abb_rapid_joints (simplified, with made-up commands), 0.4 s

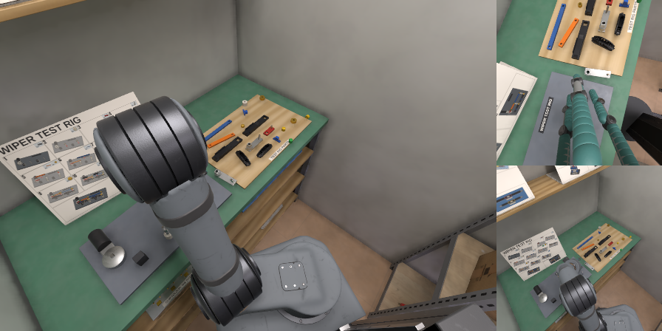R joints -76 59 12 134 -81 30 78, 491 144 141, 50 -28 -82, -11 -96 26, 44. Torso joints 745. Camera 9 143 732, 57 -21 -79, -35 -94 0
MoveAbsJ [-75.7,58.7,12.2,133.8,-80.7,29.8,77.5], v10, fine, tool0;
g_MoveTo 43.6;
Set_torso [745.2];

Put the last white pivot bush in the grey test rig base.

MoveAbsJ [-65.8,50.1,17.5,126.7,-82.6,30.3,77.4], v200, fine, tool0;
Set_torso [746.2];
